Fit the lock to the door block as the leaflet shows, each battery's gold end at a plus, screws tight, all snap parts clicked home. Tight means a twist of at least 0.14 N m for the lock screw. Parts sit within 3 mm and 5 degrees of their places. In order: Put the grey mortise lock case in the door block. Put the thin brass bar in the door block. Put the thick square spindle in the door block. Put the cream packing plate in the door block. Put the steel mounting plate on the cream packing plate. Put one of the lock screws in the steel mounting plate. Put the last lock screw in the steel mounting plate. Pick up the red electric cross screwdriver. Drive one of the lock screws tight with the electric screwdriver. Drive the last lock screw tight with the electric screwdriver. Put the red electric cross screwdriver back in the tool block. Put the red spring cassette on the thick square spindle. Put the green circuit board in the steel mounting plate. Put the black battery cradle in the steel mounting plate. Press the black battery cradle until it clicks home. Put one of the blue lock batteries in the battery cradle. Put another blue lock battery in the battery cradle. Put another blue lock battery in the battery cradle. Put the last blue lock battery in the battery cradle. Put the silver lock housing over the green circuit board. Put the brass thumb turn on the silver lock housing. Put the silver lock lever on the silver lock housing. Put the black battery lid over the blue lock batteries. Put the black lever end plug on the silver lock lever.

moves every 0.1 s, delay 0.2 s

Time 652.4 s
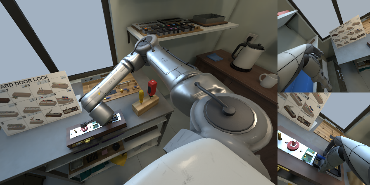C546 R452646333496600499463499593008t517534622i518568624m507549568r489547560e517554364 L350549216500600500563500422104t509510633i525388635m507387635r489387631e385553129 E461546

Rt500501500m500500507r500498507
Rm500500502r500499505
Rm500500502
R501496500m500500502r500500502
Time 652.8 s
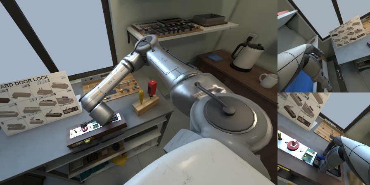C546 R452646333496600499463499593007t517534623i518567624m507548576r489544569e517554364 L350549216500600500563500422104t509510633i525388635m507387635r489387631e385553129 E461546

R501489500
R503484504500503500500m500500502
R506482512500508500500m500500502
R507484520500513501500
